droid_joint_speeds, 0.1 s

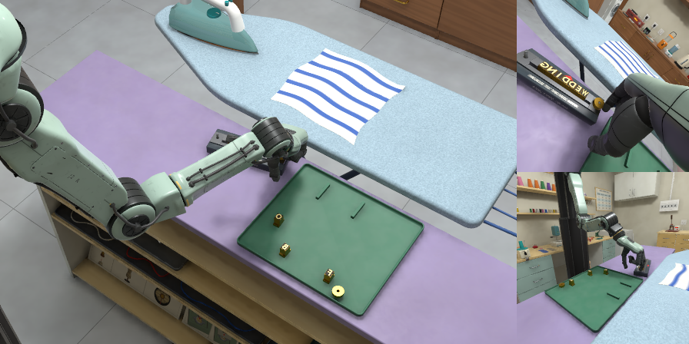R joints -4 16 80 21 -66 -37, 661 121 51, 0 0 -100, 80 61 0, 36, tips 20 19 148, 18 95 150, 7 53 89, -13 49 80. Torso joints 762. Camera 43 -875 1408, 31 57 -76, 87 -49 -1

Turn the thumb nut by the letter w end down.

[0.05, -0.03, 0.22, 0.00, -0.19, 0.02, 0.72, 0.000, 0.000, 0.000, 0.000, 0.000, 0.000, 0.000, 0.000, 0.000, 0.000, 0.000, 0.000, 0.000]
